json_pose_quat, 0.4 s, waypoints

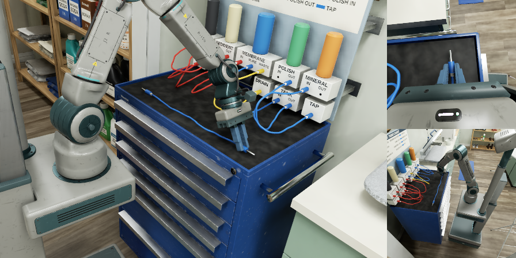R 465 -242 18, 6 -50 -87, -99 -12 0, 14. Base. Camera -207 -839 588, 54 67 -51, 81 -58 8
{"arm": {"position": [0.465, -0.242, 0.018], "rotation": [0.171, 0.724, -0.639, 0.195], "gripper": 0.014}, "base": [0.000, 0.000, 0.000]}

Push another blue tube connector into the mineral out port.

{"arm": {"position": [0.508, -0.245, 0.113], "rotation": [0.124, 0.848, -0.462, 0.227], "gripper": 0.000}}
